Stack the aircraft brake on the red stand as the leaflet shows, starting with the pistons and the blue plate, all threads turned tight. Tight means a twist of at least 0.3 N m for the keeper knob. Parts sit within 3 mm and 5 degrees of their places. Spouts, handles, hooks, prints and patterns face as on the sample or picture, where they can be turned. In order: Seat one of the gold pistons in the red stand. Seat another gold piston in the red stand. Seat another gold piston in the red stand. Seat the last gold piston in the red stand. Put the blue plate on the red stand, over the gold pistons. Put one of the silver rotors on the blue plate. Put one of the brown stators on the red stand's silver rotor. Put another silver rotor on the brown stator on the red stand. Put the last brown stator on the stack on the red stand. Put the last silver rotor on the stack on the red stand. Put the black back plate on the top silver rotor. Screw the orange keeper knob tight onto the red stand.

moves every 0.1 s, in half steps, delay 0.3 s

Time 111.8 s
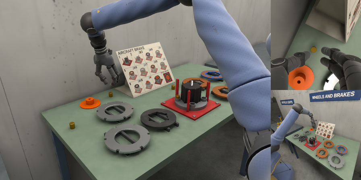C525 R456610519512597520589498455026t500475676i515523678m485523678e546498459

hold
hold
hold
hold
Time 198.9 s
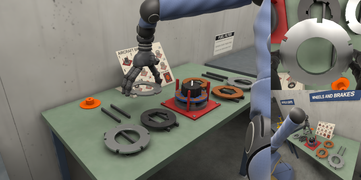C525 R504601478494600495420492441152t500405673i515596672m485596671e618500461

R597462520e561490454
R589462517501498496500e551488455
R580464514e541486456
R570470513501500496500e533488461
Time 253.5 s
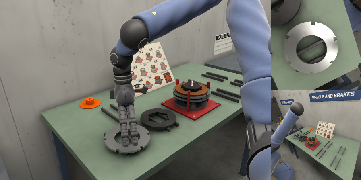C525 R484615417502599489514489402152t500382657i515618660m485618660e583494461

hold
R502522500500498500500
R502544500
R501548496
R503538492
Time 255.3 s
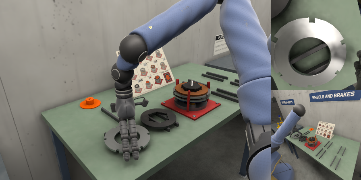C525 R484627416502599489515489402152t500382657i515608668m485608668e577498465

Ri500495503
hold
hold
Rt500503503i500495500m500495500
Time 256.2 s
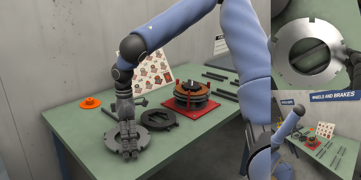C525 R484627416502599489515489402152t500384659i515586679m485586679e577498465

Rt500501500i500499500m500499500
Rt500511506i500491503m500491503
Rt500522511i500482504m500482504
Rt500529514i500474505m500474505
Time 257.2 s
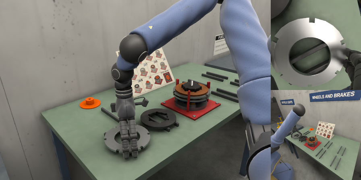C525 R484627416502599490516490402152t500389663i515580679m485580679e577497465

Rt500528513i500487502m500487502
Rt500527513
Rt500524511i500483503m500483503
Rt500523511i500483503
Ri500484503m500484503
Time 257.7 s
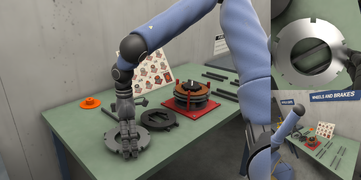C525 R484627416502600490516490402152t500392665i515584677m485584677e577497464

hold
hold
hold
hold
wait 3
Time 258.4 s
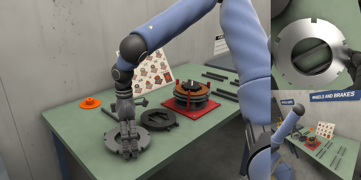C525 R484627416502600491516491402152t500393666i515585676m485585676e577497464

Rt500530514i500487504m500487504
Rt500542516i500477505m500477505
Rt500552517i500468506m500468506
R501500496t500549515i500466506m500465506
Ri500465506
Rm500464506
Ri500489502m500489502
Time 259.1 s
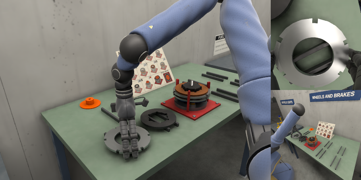C525 R484627416502600491516491402152t500396668i515587676m485587676e577496464

Ri500485504m500484504
Rt500546514i500483505m500482505
Rt500541512i500477506m500476507
Ri500477506m500476506
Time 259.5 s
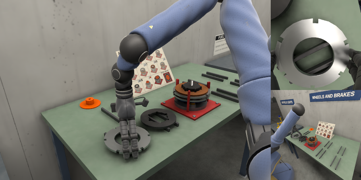C525 R484627416502600492516492402152t500398670i515591674m485591674e577496464

Rt500539511i500477506m500477506
Ri500478506
R501502496
hold
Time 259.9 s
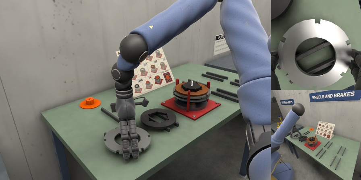C525 R484627416501600493516493402152t500402671i515594673m485594673e576496463

hold
R501498496
R501494496
R501490496
R501488496
R501484496
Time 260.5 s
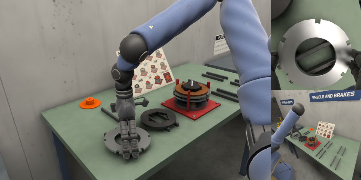C525 R484627416501600493516493402152t500402671i515594673m485594673e576496463

R501482496
R500484498
hold
R500490498
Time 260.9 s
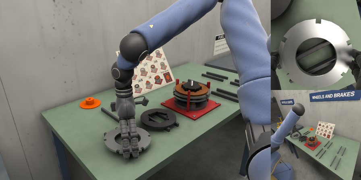C525 R484626416502600491516491402152t500404672i515595672m485595672e577496463

hold
R502488498
R502480498
R502470498
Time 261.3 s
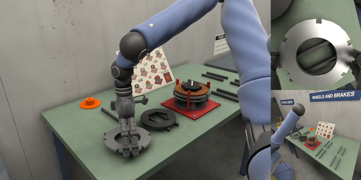C525 R484625415502599490516489402152t500404673i515596672m485596672e578496464

R502454500500504500500
R503450504500506500500
R507454509502508500500
R514462514502508500500
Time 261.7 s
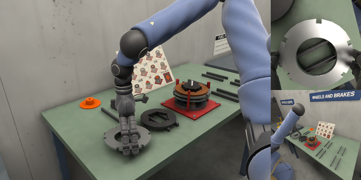C525 R484623415502599490516489402152t500404673i515596672m485596672e579496463

R519464524502510500500
R526464533500514500500
R532464544502516500500
R537466552502516498500
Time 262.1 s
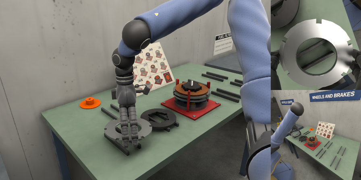C525 R485615417502599490511490401152t500405673i515596672m485596671e586494461

R542468557502518498500e558524515
R547468564504522497500e562528514
R554466574504524497500e568526507
R558464575504524497500e571522501
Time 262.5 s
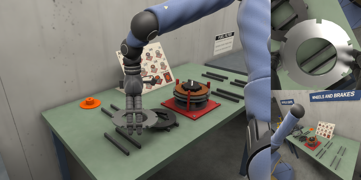C525 R492609427501599490499490401152t500405673i515596672m485596671e598497463

R562462577504524497500e572516493
R564464574506526497500e570484463
R568462574506526497500e569448426
R574460571505526495500e565454429
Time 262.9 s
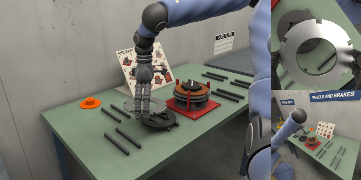C525 R504604443500600491482491402152t500405673i515596672m485596671e614503465

R578460570505528495500e562466435
R580464568504528497500e555462430
R581462562504526497500e550468437
R578462554506524497500e544486454
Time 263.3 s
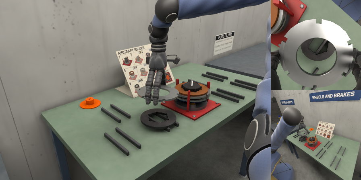C525 R516599457499600492466492406152t500405673i515596672m485596671e629499455

R573466549503522496500e538494465
R568468545503520496500e530492468
R562472538503518496500e524490471
R555474533504516497500e519492475
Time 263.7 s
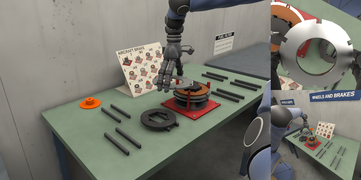C525 R535592472499600493446494416152t500405673i515596672m485596671e642494443

R548482528502514498500e516494480
R542490525502512498500e505484473
R533498522504512497500e496472466
R528504516504510497500e497480476
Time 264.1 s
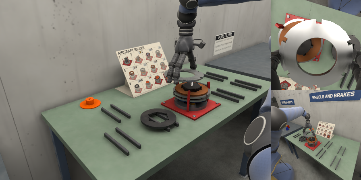C525 R549588481500600494435495424152t500405673i515596672m485596671e649494436

R524512511502508498500e504500497
R519520510500508498500e508516511
R513526508502510500500e508520517
R508528503502510500500e509520519
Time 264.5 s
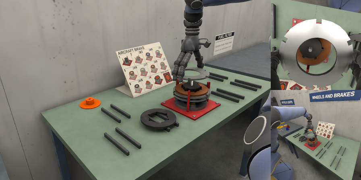C525 R556589486501600495428497430152t500405673i515596672m485596671e650490431

R504526497502508500500e507518519
R502522498e503518520
R502508498500502500500e502512512
Re499504504
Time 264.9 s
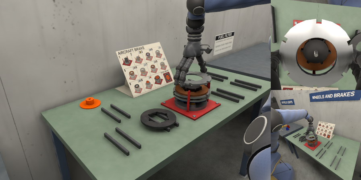C525 R559596488501600495424498435152t500405673i515596672m485596671e653494433

hold
hold
hold
R500492498
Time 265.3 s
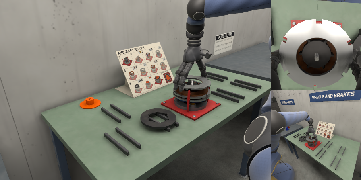C525 R560601488501600495422498437152t500405673i515596672m485596671e653496436

R500494498
R502500498
R502506498
R502508498
R502508498
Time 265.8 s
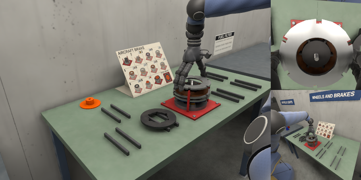C525 R559602488501600495422498437152t500405673i515596672m485596671e653497436

R501508496
R499506496
R500504498
R502500498
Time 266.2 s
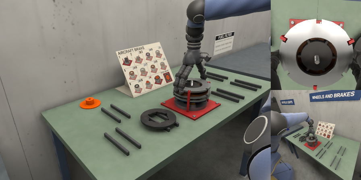C525 R560605488501600495422498437152t500405673i515596672m485596671e654499438

R502496498
hold
hold
hold
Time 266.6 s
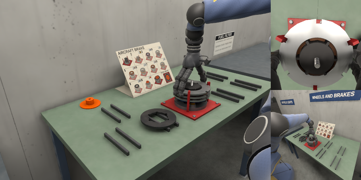C525 R560608488501600495422498437152t500405673i515596672m485596671e654500439

hold
R500498498t500519507i500487505m500486505
Rt500502501i500499501m500499501
Rt500499500i500501499m500501500
Rt500498500i500503498m500502500
Rt500498500i500504497m500503500
R501492496t500493496i500511495m500506499
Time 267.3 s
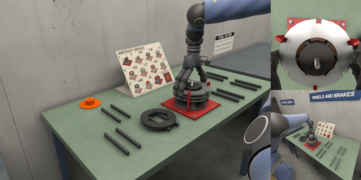C525 R560609488501600495422498437152t500403672i515598672m485598671e654500439

R499466496t500488492i500515493m500511494
R495436493t500491494i500514493m500506497e484466474
R479420479t500497498m500502499
R461424463500502500500t500502501i500502498m500498501
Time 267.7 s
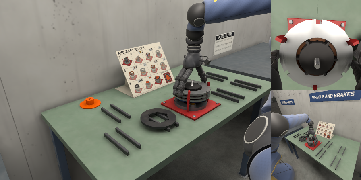C525 R560608488501600495422498437152t500398670i515605668m485603670e654500439

R443446449500504500500i500497501
R431472438500504502500i500495502m500498501
R424488431500504502500t500501501i500494504
R422496430498506502500i500494505
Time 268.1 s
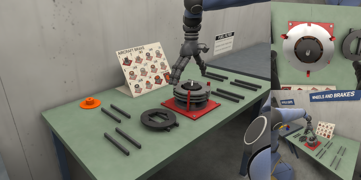C525 R555594484501600496422498438152t500392666i515615662m485607668e651492433

R422498430498506502500i500494505e461500529
R422500430e459498526
R422502430501504504500e456500530
R424512431e454504534
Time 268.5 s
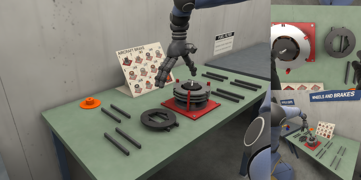C525 R537590469501600497419499441152t500394667i515608667m485605669e643490436

R434536440499504504500e455514544
R445560449499506504500e459530558
R465572466e473562584
R484574482499504504500e485574587
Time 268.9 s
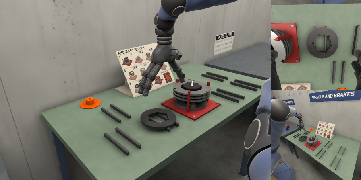C525 R520592455500600498418499443152t500394668i515605669m485605669e632488441

R495564495e494558561
R499546496500502502500e497536537
R501522494e501522520
R501506496e505512509
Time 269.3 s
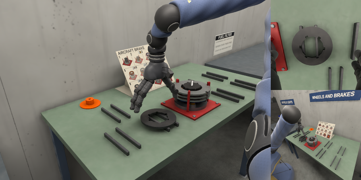C525 R513608450499600498416498446152t500394668i515605669m485605669e624496455

Re505508505
hold
hold
hold
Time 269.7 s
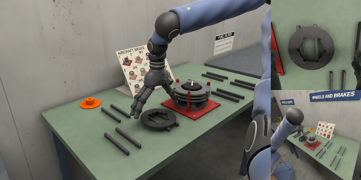C525 R513613449498600498415497447152t500394668i515605669m485605669e623500459

R500520498
R502542500
R502548502
R502538500
R501528496502502502500
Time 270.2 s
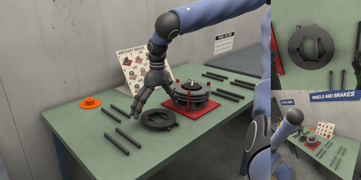C525 R513614449498600498415497447152t500394668i515605669m485605669e622501461

R501520496
hold
R500500498
hold
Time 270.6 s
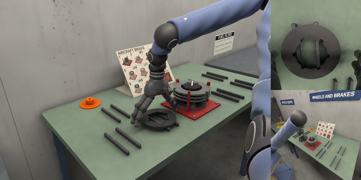C525 R513624450498600498415497447152t500394668i515605669m485605669e620506465

hold
Ri500493506m500493506
Ri500480509m500481509
Ri500482508m500481509
Ri500490504m500488505
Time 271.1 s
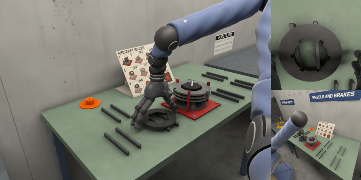C525 R513625450498600499415497447152t500394668i515605669m485605669e620506466

Ri500495501m500494502
hold
hold
Ri500499500
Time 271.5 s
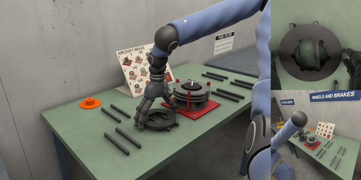C525 R513625450498600499415497447152t500394668i515588678m485588678e620506466

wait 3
Rt500521509i500495500m500496500
hold
Rt500518507i500495500m500496500
Rt500506504i500495500m500496500
Rt500503502i500499500m500501500
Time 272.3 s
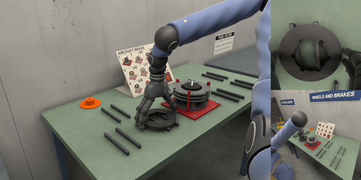C525 R513625450498600499415497447152t500402672i515582678m485583679e620506466

Rt500515505i500490502m500492502
Rt500529507i500482504m500483504
Rt500538507i500473504m500474504
Ri500472504m500474504
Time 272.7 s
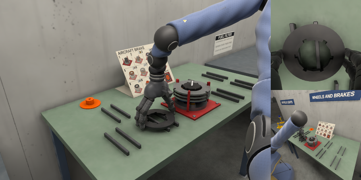C525 R513625450498600499415498447150t500408675i515581678m485581678e619506465

Ri500470504m500473504
Rm500472504
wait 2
Ri500486502m500489501
Ri500484503m500486502
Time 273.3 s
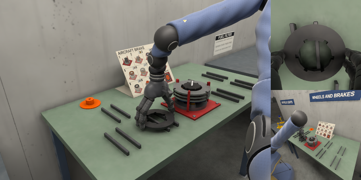C525 R513625450498600499415498447146t500412676i515581678m485581679e619506465

Ri500483503
Rt500531505
hold
Ri500481503m500484503
hold
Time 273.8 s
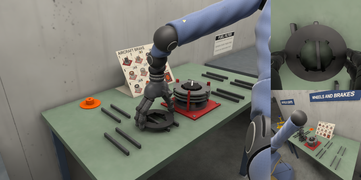C525 R514625450499600499415499447146t500415677i515584676m485584677e619505465

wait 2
Rt500511502i500486504m500488503
Rt500523504i500476505m500478505
Rt500535504i500468505m500470505
Rt500537505
Ri500470505
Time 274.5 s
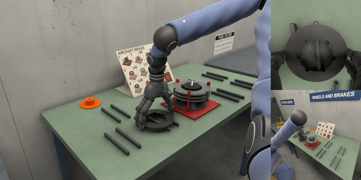C525 R513625450499600499415499447147t500415677i515584676m485584677e618505465

Rt500536505
Ri500490502m500491501
Ri500482503m500484503
hold
R500496498498500502500t500532504i500478504m500480504
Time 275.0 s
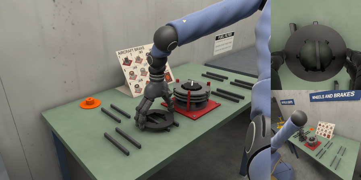C525 R513625450499600499415498447145t500415677i515583677m485583677e619506465

Ri500479504m500481504
Ri500480504m500482504
hold
hold
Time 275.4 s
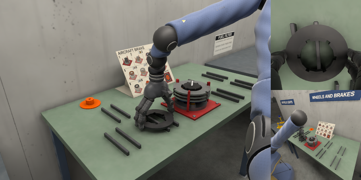C525 R513625450499600499415499447146t500418677i515586675m485586676e618505465

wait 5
R500494498
hold
hold
Rt500510502i500484505m500485504
Rt500523503i500475506m500476506
Rt500535503i500466506m500467506
R502494498i500468506m500470506
R502490498t500537504i500470505m500471505
R502488498t500536504
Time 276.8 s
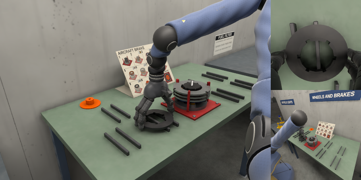C525 R513625450499600499415499447146t500417677i515586676m485586676e618505465

R502484498
R502480498
R500478498
R500480498
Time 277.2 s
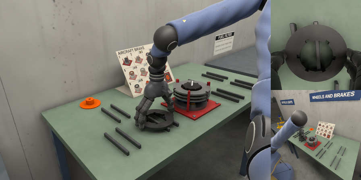C525 R513625450499600499415498447145t500416677i515584676m485584677e619506465

R500476498
hold
hold
hold
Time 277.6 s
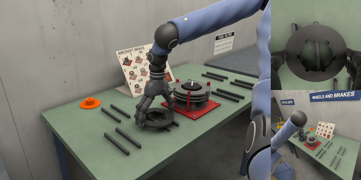C525 R513623450498600498415497447145t500416677i515584677m485584677e621505465

hold
hold
hold
hold
R502490498
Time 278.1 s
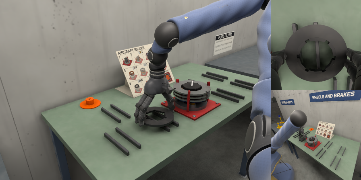C525 R513622450498600498415497447145t500416677i515584677m485584677e621505464

hold
Rt500538504i500471505m500472505
hold
R502484498
R502472498
R499456496
R499440496500498500500
R504426499500496500500
R509416505
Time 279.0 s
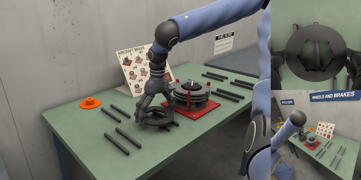C525 R514621450498600498415497447145t500416677i515584677m485584677e622504463

R515416510500498500500
R524424517500496498500e530476464
R534434528e536484465
R543444537502498500500e542492468
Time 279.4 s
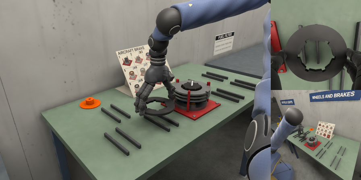C525 R514607450498600498416497446145t500416677i515584677m485584677e626499457

R556454545502496500500e548498469
R568460554502496498500e552494463
R577466563502496498500e546470433
R579466566502496498500e541464428
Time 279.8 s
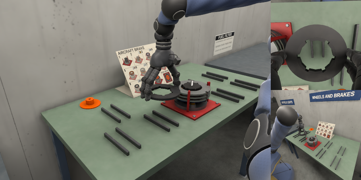C525 R521594456498600498417497444145t500416677i515584677m485584677e634496450

R581464566502496498500t500539504i500472505m500473505e537476443
R579468564502496498500e531488458
R570476559e522492469
R561484549504498497500e515494478
